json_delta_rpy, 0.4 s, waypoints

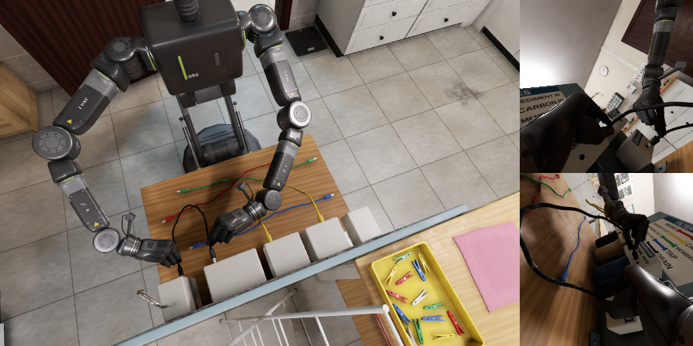R 618 -292 97, 53 22 -82, 14 93 35, 0, tips 15 38 125, 16 54 126, 6 45 63, -11 43 56, -22 42 51. L 620 -156 201, 43 -80 -42, 5 49 -87, 0, tips 15 -40 125, 16 -56 127, 6 -45 62, -10 -43 56, -22 -42 51. Base. Camera 777 -79 1048, -35 15 -93, 35 94 2

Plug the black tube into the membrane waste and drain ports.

{"right": {"position": {"x": 6.9, "y": 0.1, "z": -0.1}, "rotation": {"roll": 0.1, "pitch": -0.6, "yaw": -0.7}, "thumb": {"thumb_x": 4.8, "thumb_y": 40.2, "thumb_z": -22.7}, "index": {"index_x": 9.0, "index_y": -42.6, "index_z": -27.2}, "middle": {"middle_x": 0.0, "middle_y": -0.7, "middle_z": 0.7}, "ring": {"ring_x": 0.2, "ring_y": -0.1, "ring_z": -0.3}, "little": {"little_x": 0.7, "little_y": -0.7, "little_z": 0.3}}, "left": {"position": {"x": 8.3, "y": 0.5, "z": 0.2}, "rotation": {"roll": -0.3, "pitch": 0.3, "yaw": -0.7}, "thumb": {"thumb_x": 6.2, "thumb_y": -40.8, "thumb_z": -23.3}, "index": {"index_x": 9.5, "index_y": 43.3, "index_z": -26.5}, "middle": {"middle_x": 0.0, "middle_y": 0.0, "middle_z": 0.4}, "ring": {"ring_x": 0.2, "ring_y": 0.3, "ring_z": 0.1}, "little": {"little_x": 0.4, "little_y": 0.1, "little_z": 0.0}}}
